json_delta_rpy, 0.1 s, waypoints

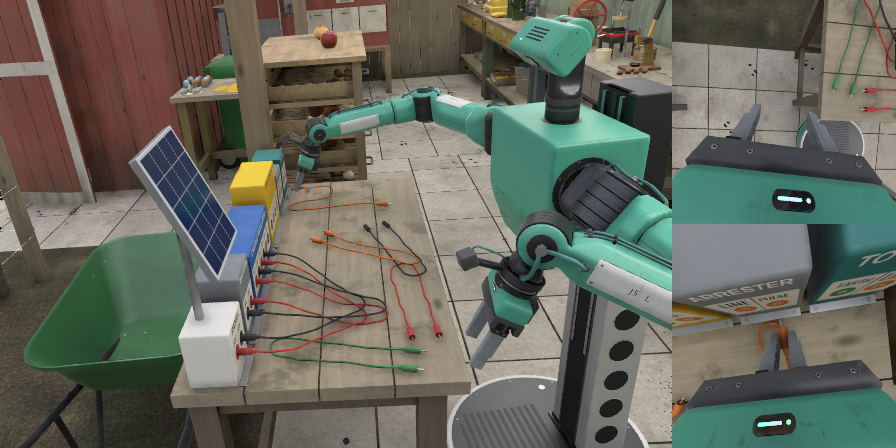R 633 -638 908, 41 -6 -91, -13 -99 1, 13. L 396 448 1034, 41 -10 -91, -25 -97 0, 66. Base. Camera 661 1137 1610, -8 -90 -44, -99 12 -8

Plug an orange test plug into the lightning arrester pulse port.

{"right": {"position": {"x": 9.6, "y": -0.6, "z": -0.3}, "rotation": {"roll": -0.1, "pitch": -0.1, "yaw": 0.3}, "grip": 0.00}, "left": {"position": {"x": 0.3, "y": 0.7, "z": -0.4}, "rotation": {"roll": -0.3, "pitch": 0.1, "yaw": 0.6}}, "base": {"forward": -0.2, "left": 0.3, "turn_left": 0.0}}
